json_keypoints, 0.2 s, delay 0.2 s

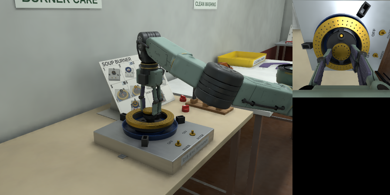R 678 182 137, 0 -1 -100, -100 -1 0, 52. Base. Camera 102 916 479, 60 -74 -31, -78 -63 -1
{"arm": {"points": [677.6, 182.4, 256.8, 713.7, 182.2, 136.8, 641.7, 181.3, 136.7]}, "base": [0.0, 0.0, 0.000]}

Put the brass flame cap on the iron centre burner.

{"arm": {"points": [677.5, 182.6, 248.4, 709.1, 182.5, 128.4, 646.2, 181.2, 128.4]}}
